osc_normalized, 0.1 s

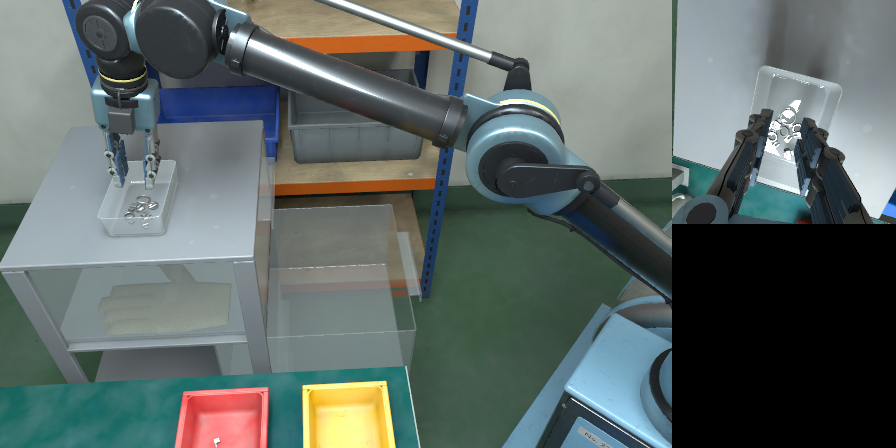R 716 -866 957, 8 -14 -99, -70 70 -15, 34. Camera 1043 -136 1513, -54 -49 -68, -67 75 -1

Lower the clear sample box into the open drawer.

[0.005, 0.001, -0.004, 0.000, 0.000, 0.000, 0.43]
